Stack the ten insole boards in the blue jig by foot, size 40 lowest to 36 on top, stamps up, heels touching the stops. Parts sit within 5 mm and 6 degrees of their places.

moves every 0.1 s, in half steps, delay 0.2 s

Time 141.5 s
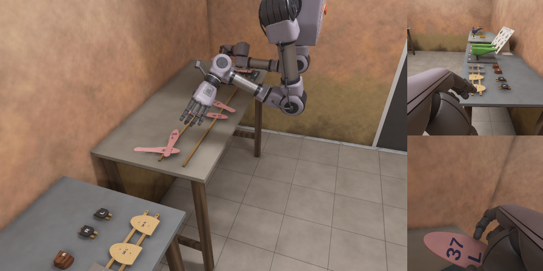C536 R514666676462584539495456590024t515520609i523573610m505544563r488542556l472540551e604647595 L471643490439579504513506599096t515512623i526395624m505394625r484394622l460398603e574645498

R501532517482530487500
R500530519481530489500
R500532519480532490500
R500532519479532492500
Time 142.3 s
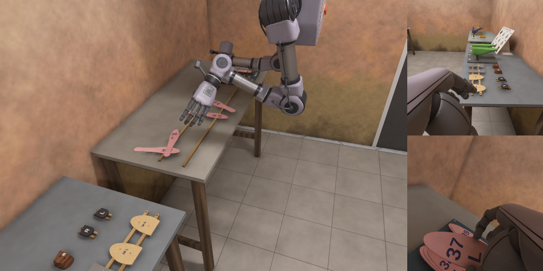C536 R516680683488597524532481593024t515520609i523573610m505544563r488542556l472540551e583646606 L471643490439579504513505599096t515512623i526395624m505394625r484394622l460398603e574645498

R502530520479530497500
R502528520480528498500
R502524515484524500500
R502516508490516501500
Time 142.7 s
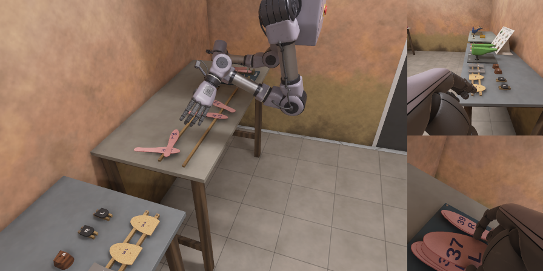C536 R516686687494599511551494586024t515520609i523573610m505544563r488542556l472540551e575643615 L471643490439579504513505599096t515512623i526395624m505394625r484394622l460398603e574645498

R502506504495508501500t503510497m500501500r500501500l500501499
hold
hold
hold
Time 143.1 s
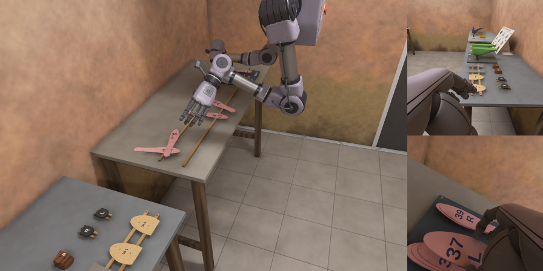C536 R517688688494600506558499582024t516520609i523573610m505545563r488543556l472540551e573642618 L471643490439579504513505599096t515512623i526395624m505394625r484394622l460398603e574645498

R498506499500498500500
R498512499
R500520500500496500500
R500526500
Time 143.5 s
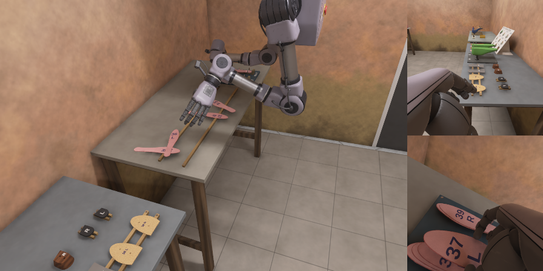C536 R517690688494600506557499582024t517520609i523574610m505545563r488543556l472541551e573642618 L471643490439579504513505599096t515512623i526395624m505394625r484394622l460398603e574645498

R500530500500496500500
R498528499
R501526498
R503524499
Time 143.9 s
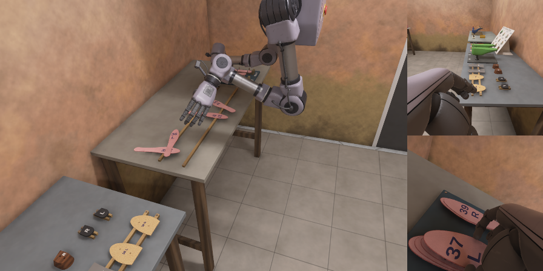C536 R517695688494600506555499584024t517520609i523574610m505545563r488543556l472541551e574642618 L471643490439579504513505599096t515512623i526395624m505394625r484394622l460398603e574645498

R505518499
R507512497
R508508495
R508506495t501509498
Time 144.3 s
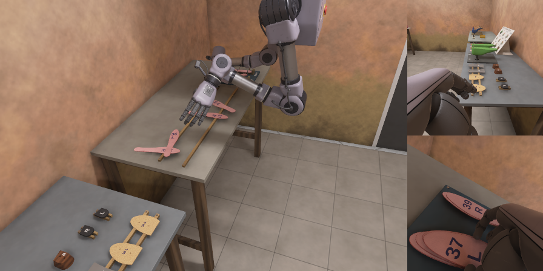C536 R517698688493600506555499584024t517520608i523574610m505545563r488543556l472541551e574642618 L471643490439579504513505599096t515512623i526395624m505394625r484394622l460398603e574645498

R508506495
hold
hold
hold
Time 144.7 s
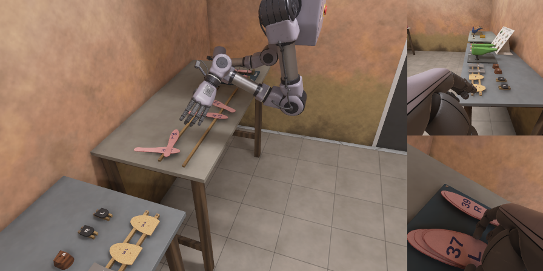C536 R518699687493600506555499584024t517520608i523574610m505545563r488543556l472541551e575642617 L471643490439579504513505599096t515512623i526395624m505394625r484394622l460398603e574645498

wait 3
Rt500505499i499494498
Rt500501500i500499500
Rt500499500i500501500
hold
Rt500498500i500502500
Rt500498500i500502500
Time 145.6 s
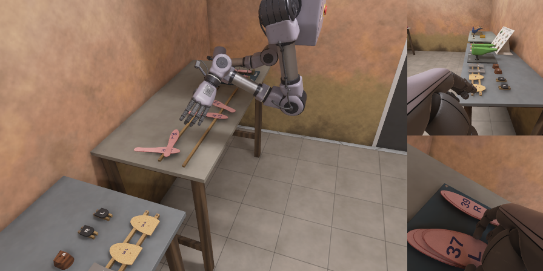C536 R518699687493600506555499584024t516520608i523574610m505545563r488543556l472541551e575643617 L471643490439579504513505599096t515512623i526395624m505394625r484394622l460398603e574645498

Rt500496501i500504502
hold
hold
Rm500499504r500498503l500499503
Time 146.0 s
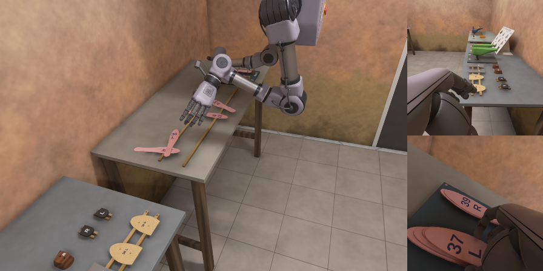C536 R518699687494600506555499584028t516518608i524577610m505545563r488543556l472541551e575643617 L471643490439579504513505599096t515512623i526395624m505394625r484394622l460398603e574645498

R500498500i500500499m500499506r500499505l500499504
R500494500t499499501m500500506r500499505l500499504
R500486500i500499499m500500506r500499506l500499504
R500468500m500499505l500499504
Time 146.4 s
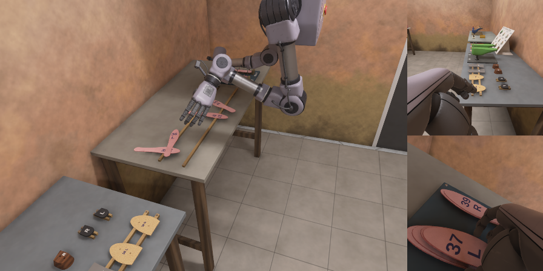C536 R518699687494600506555499584031t516516609i524579611m505544567r488542559l472540554e575643617 L471643490439579504513505599096t515512623i526395624m505394625r484394622l460398603e574645498

R498452499503498499500m500499504r500499504l500499504
R494442499508492502500r500499502l500499503
R489444496514486504500m500500501
R485458493520482505500
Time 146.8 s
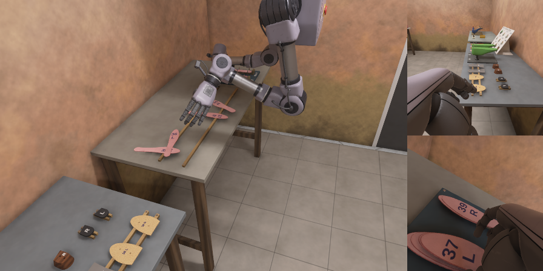C536 R518692687493600507554497584031t516515610i524578611m505543573r489541565l473538558e576643616 L471643490439579504513505599096t515512623i526395624m505394625r484394622l460398603e574645498

R482464491524478507500
R482468491524476510500
R482468491525474513500
R482470491525474513500
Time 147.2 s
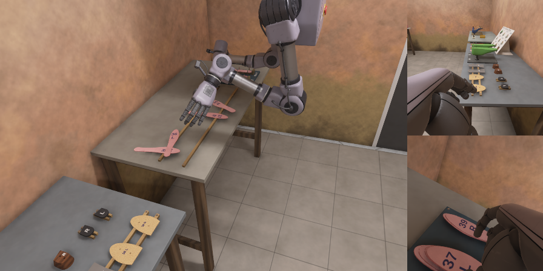C536 R514682686487597520542487590031t516515610i524578611m505543574r489540566l473538560e580645610 L471643490439579504513506599096t515512623i526395624m505394625r484394622l460398603e574645498

R482470491524474514500
R483470494523474516500
R483470494523474516500
R483468494522474518500
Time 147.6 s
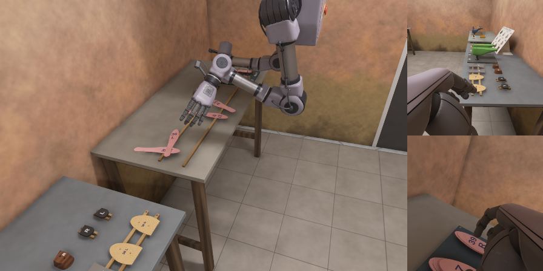C536 R510675685473591533526474593031t516515610i524578611m505543574r489540566l473538560e587646604 L471643490439579504513506599096t515512623i526395624m505394625r484394622l460398603e574645498

R485472493520478517500
R490480497515484514500
R492488498508488510500
hold
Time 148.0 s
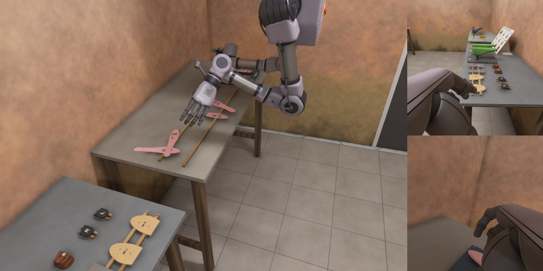C536 R506669684457581540514463592031t516515610i524578611m505543574r489540566l473538560e594647602 L471643490439579504513505599096t515512623i526395624m505394625r484394622l460398603e574645498

hold
hold
B500500502
B498503508
B496508519
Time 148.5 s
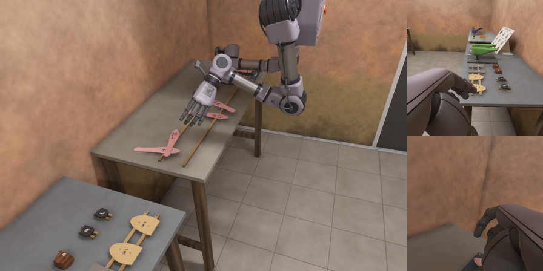C536 R505668684453579540512461591031t516515610i524578611m505543574r489540566l473538560e596647603 L471643490439579504513505599096t515512623i526395624m505394625r484394622l460398603e574645498

B494514532
B492519543
B489524553
B487527562
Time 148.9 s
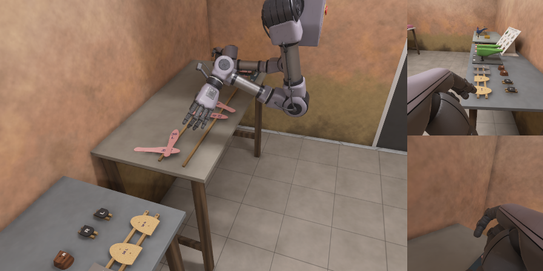C536 R497668674451579537506461592031t516515610i524578611m505543574r489540566l473538560e591647598 L475643478438579500507505600096t515512623i526395624m505394625r484394622l460398603e579645492

B486530570
B484533576
B483535580
B483536582
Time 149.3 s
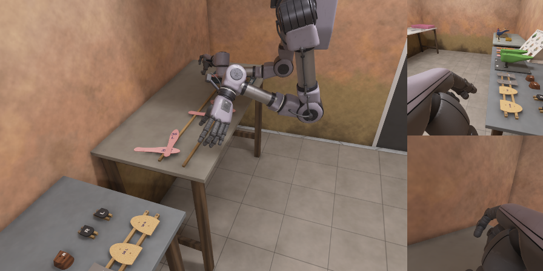C536 R476668643445579527489461591031t516515610i524578611m505543574r489540566l473538560e582647584 L491643447439579489489505599096t515512623i526395624m505394625r484394622l460398603e591645478

R503500499 B483535581
B483534579
B484532575
B485531572
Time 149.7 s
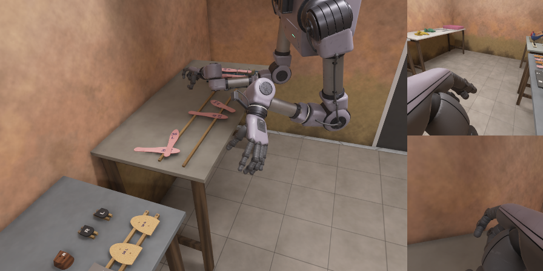C536 R458668597440579514468461586031t516515610i524578611m505543574r489540566l473538560e576647566 L519643410444579475466505594096t515512623i526395624m505394625r484394622l460398603e609645465

B487527564
B488524556
B490521548
B493517537
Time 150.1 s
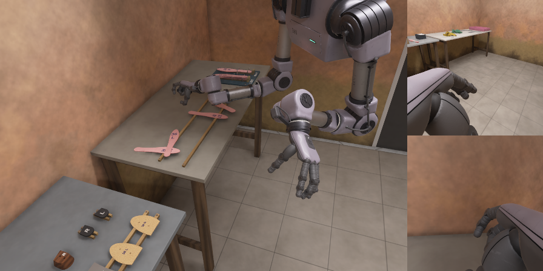C536 R452668557439579502452461578031t516515610i524578611m505543574r489540566l473538560e573647550 L549643386450579464448505585096t515512623i526395624m505394625r484394622l460398603e625645458

B496511525
B498505512
hold
hold
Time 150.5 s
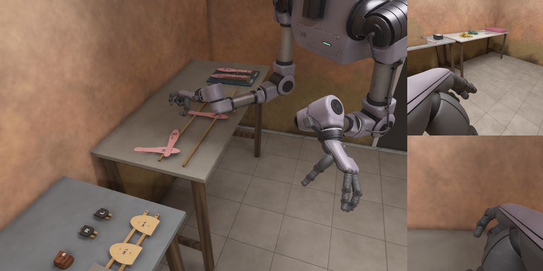C536 R452668537439579495444461573031t516515610i524578611m505543574r489540566l473538560e573647544 L565643376454579459440505580096t515512623i526395624m505394625r484394622l460398603e632645455

hold
hold
hold
R498506499500496496500
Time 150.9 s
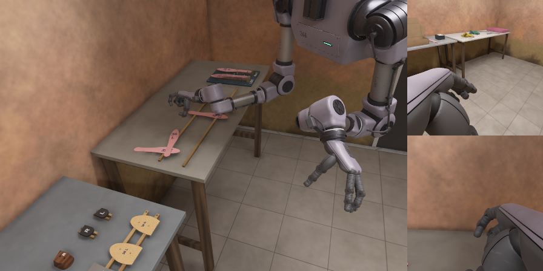C536 R452668537439579495444461573031t516515610i524578611m505543574r489540566l473538560e573647544 L565643376454579459439505579096t515512623i526395624m505394625r484394622l460398603e632645456

R496512495499492490500t500501499i500499499
R491520492500486484500
R487526490499480478500
R485532486501476475500t500500499
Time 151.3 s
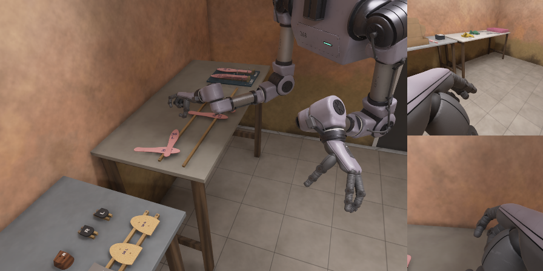C536 R452670537443582493439464571030t516515610i524578610m505543574r489540566l473538560e573647544 L565643376454579459439505579096t515512623i526395624m505394625r484394622l460398603e632645455

R485534486502476473500
R486536485502476473500
R486534485504476474500
R486534485504476474500
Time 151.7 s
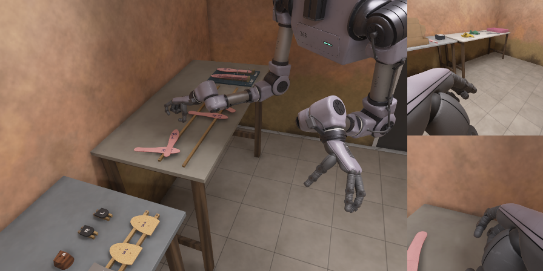C536 R449677533460591485423476559030t516516608i524577610m505543574r489540566l473538560e568647545 L565643376454579459439505579096t515512623i526395624m505394625r484394622l460398603e632645455

R486534485507476474500
R486534485507476474500
R486534485508476475500
R486534485508476475500
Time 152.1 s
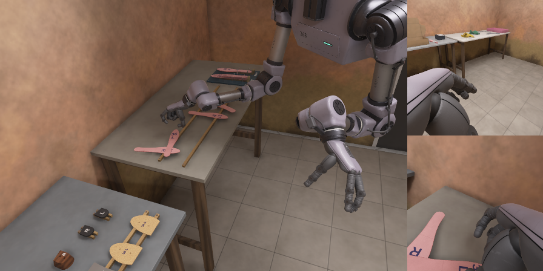C536 R447685530481597484411489544030t516516608i524577610m505543574r489540566l473538560e560646545 L565643376454579459439505579096t515512623i526395624m505394625r484394622l460398603e632645455

R486532485509478477500
R489526487508482484500
R495518492504488489500
R498510496504494493500
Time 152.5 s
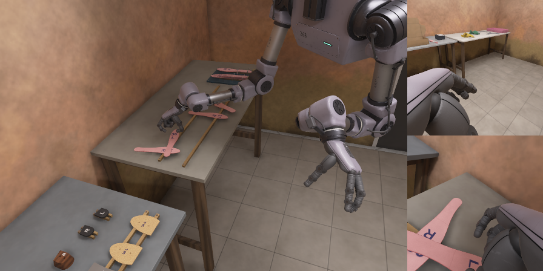C536 R445692527501599488404504527030t516516608i524577610m505543574r489540566l473538560e549643542 L565643376454579459439505579096t515512623i526395624m505394625r484394622l460398603e632645455

hold
hold
hold
R502486501
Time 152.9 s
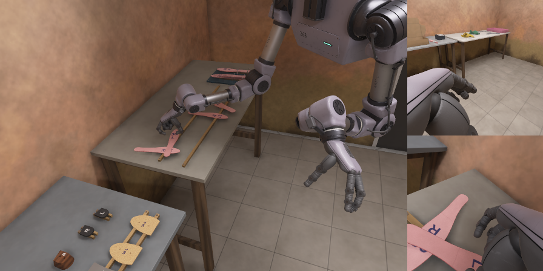C536 R445693526504599490403506525030t516516608i524577610m505543574r489540566l473538560e547642541 L565643376454579459439505579096t515512623i526395624m505394625r484394622l460398603e632645455

R502470501499500502500
R507456504499500509500
R516450508501498517500
R528454512505498526500
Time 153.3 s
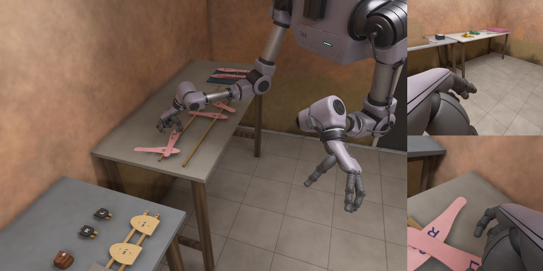C536 R445689526503599490403505525030t516516608i524577610m505543574r489540566l473538560e547642542 L565643376454579459439505579096t515512623i526395624m505394625r484394622l460398603e632645455

R533460515504496535500
R536466517504496540500
R538466518504496540500
R536466517504496540500
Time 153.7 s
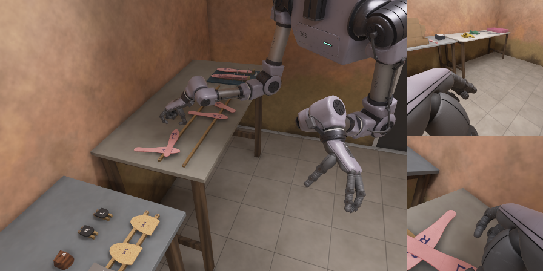C536 R451679530479597493404481522030t516516608i524577610m505543574r489540566l473538560e563646546 L565643376454579459439505579096t515512623i526395624m505394625r484394622l460398603e632645455

R535468516501496540500
R536468517501496540500
R534470518501496538500
R527476514500496531500
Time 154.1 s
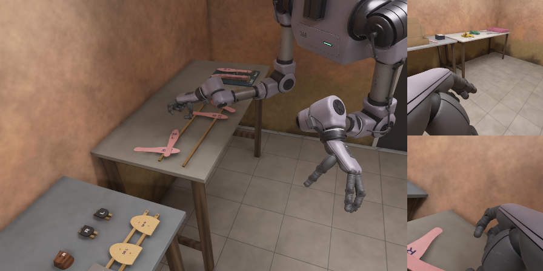C536 R457671534453588494413454519030t516516608i524577610m505543574r489540566l473538560e579647552 L565643376454579459439505579096t515512623i526395624m505394625r484394622l460398603e632645455

R516486508501496522500
R509492501
R503498499500498504500
hold
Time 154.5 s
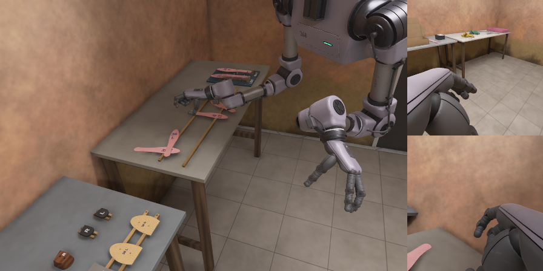C536 R461667536439579494421441517030t516516608i524577610m505543574r489540566l473538560e586646560 L565643376454579459439505579096t515512623i526395624m505394625r484394622l460398603e632645455

hold
Ri500501500
Rt513508502i501507502m500500506r500500502
Rt537527502i503531505m500510532r500499516l500499506
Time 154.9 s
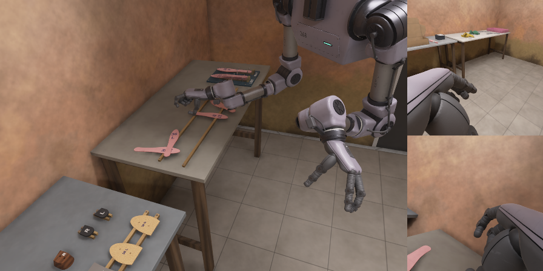C536 R461667535439579493422440517030t516516608i524577610m505543574r489540566l473538560e586646560 L565643376454579459439505579096t515512623i526395624m505394625r484394622l460398603e632645455

Rt549549491i505549499m500553551r499525547l499507528
Rt538564474i505549490m500597529r494576547l492544544
Rt505565464i503532486m500598495r492598519l484580522
Ri502515490m500561476r492582484l485572501
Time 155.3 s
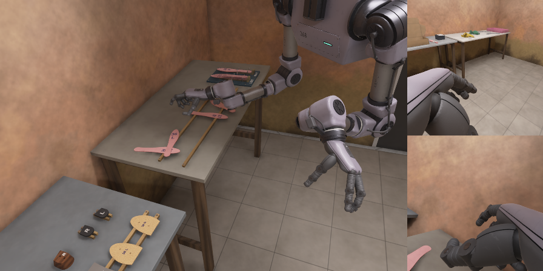C536 R461667535439579493422440517034t568559602i528625611m505592627r488563613l472545589e586646560 L565643376454579459439505579096t515512623i526395624m505394625r484394622l460398603e632645455

Rt487520488i501507493m500514491r497530485
Rt494503501i500501500m500492507r499506494
Rt495492510i499489510m500450522r503473516l501497502
Rt489485515i498481516m500406498r507423509l509459514
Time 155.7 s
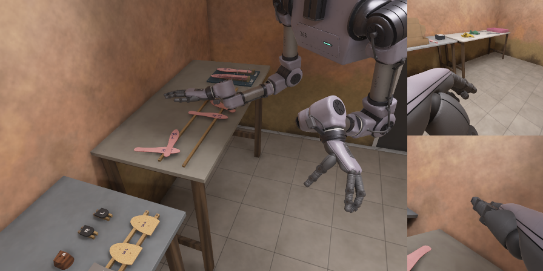C536 R461667535439579493422440517027t559601576i530641600m505646609r481638604l457617591e586646560 L565643376454579459439505579096t515512623i526395624m505394625r484394622l460398603e632645455

Rt479480515i498479515m500406457r508402470l516424493
Rt479484509i498481511m500441442r505428444l514429461
Rt487490504i499487507m500484459r501474447l507462453
Rt495495502l501492472
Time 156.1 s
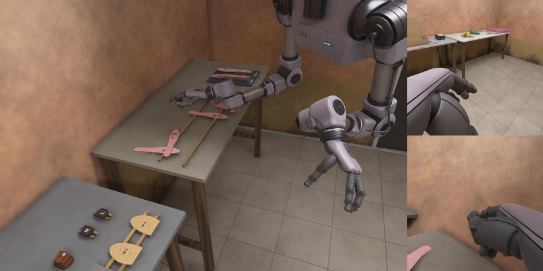C536 R461667535439579493422440517000t544585592i528621616m505545594r489546598l470556598e586646560 L565643376454579459439505579096t515512623i526395624m505394625r484394622l460398603e632645455

Rt498498501m500500493r500501492l500500493
Rt498500500m500501495r500501497l500500495 B500499499
Rt498500501 B497494492
Rt499500500 B491485479
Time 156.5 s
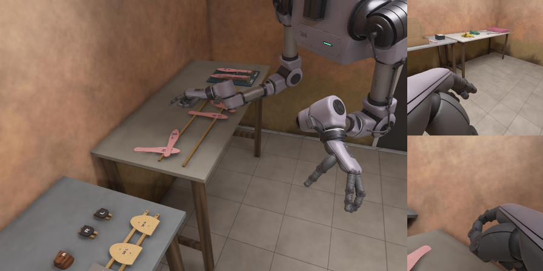C536 R461667535439579493422440517000t534578595i526611622m505540566r489537560l473536558e586646560 L565643376454579459439505579096t515512623i526395624m505394625r484394622l460398603e632645455

B484474464
B477464450
B472457440
B468451431
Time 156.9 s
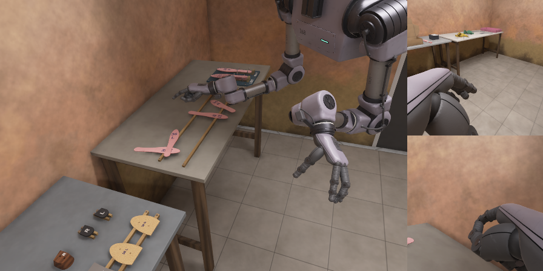C536 R467667559438579499423440524000t533578595i526611622m505540564r489538559l473536554e594646573 L556643391450579464447506585096t515512623i526395624m505394625r484394622l460398603e630645464

B465448425
B463446422
B465449426
B468452432
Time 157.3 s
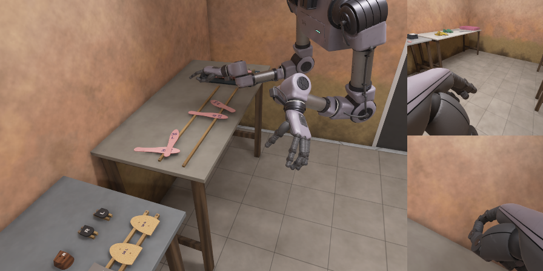C536 R489667613439579512430440540000t533578595i526611622m505540564r489538559l473536554e616646599 L540643430444579475466505594096t515512623i526395624m505394625r484394622l460398603e628645485

B471457438
B477464449
B483474462
B490484477
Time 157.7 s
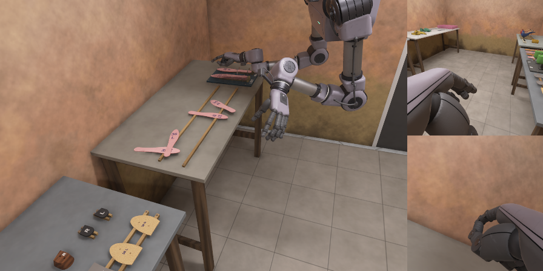C536 R514667650442579522438440550000t533578595i526611622m505540564r489538559l473536554e635646613 L535643461441579485482505598096t515512623i526395624m505394625r484394622l460398603e630645499

B497494492
hold
hold
hold
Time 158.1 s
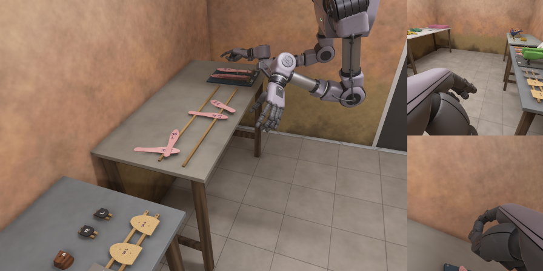C536 R524667661443579525441440554000t533578595i526611622m505540564r489538559l473536554e645646620 L534643471440579488488506599096t515512623i526395624m505394625r484394622l460398603e632645506

hold
hold
R511504502498498496500
R522510502496496491500
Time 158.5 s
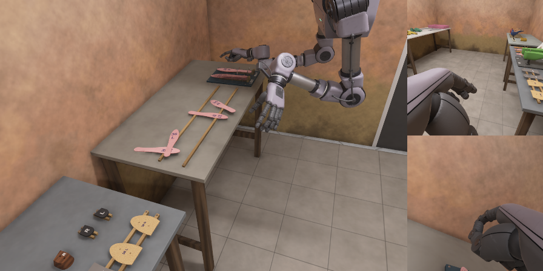C536 R524667661444579525441440554000t533578595i526611622m505540564r489538559l473536554e644646619 L534643471440579488488505599096t515512623i526395624m505394625r484394622l460398603e632645505

R541518501492492481500
R556524501489490475500
R564528501490488471500
R567530501491488469500
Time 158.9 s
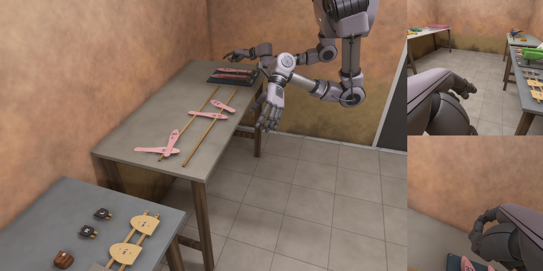C536 R530670661450584520433448554000t533578595i526611622m505540564r489538559l473536554e648645620 L534643471440579488488505599096t515512623i526395624m505394625r484394622l460398603e632645505

R566532500491488469500
R566532500489488468500
R566532502492488467500
R564530501492486467500
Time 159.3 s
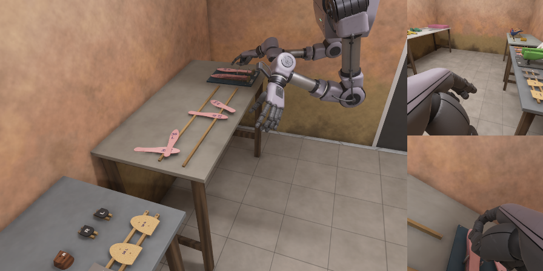C536 R546678660471595508418471550000t533578595i526611622m505540564r489538559l473536554e660640627 L534643471440579488488505599096t515512623i526395624m505394625r484394622l460398603e632645505

R563530500492488470500
R560528501494488471500
R548522501496492476500
R532514501496494484500
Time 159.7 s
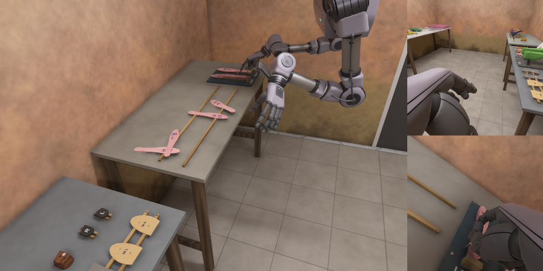C536 R560684660492600502410492543000t533578595i526611622m505540564r489538559l473536554e667635636 L534643471440579488488505599096t515512623i526395624m505394625r484394622l460398603e632645505

R514508499
R504502500500498496500
hold
R498500499500500500500
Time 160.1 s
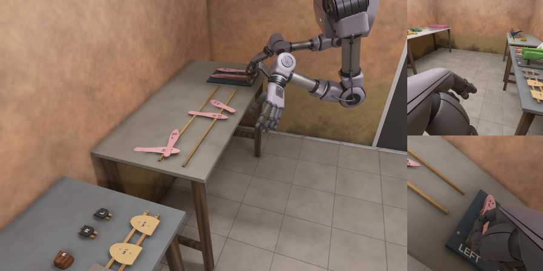C536 R565686660499600500408500540000t533578595i526611622m505540564r489538559l473536554e668633639 L534643471440579488488505599096t515512623i526395624m505394625r484394622l460398603e632645505

hold
R500500500
R500500500
R500508500
R500518500
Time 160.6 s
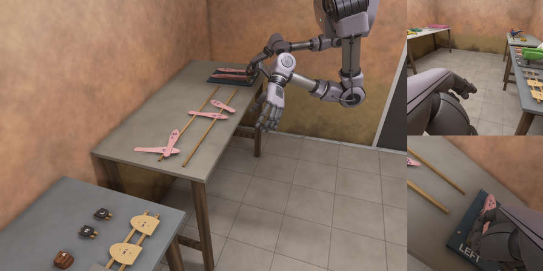C536 R565686660500600500408500540000t533578595i526611622m505540564r489538559l473536554e668633639 L534643471440579488488505599096t515512623i526395624m505394625r484394622l460398603e632645505

R499528502
R499532502500502500500
R500526504
R499516509
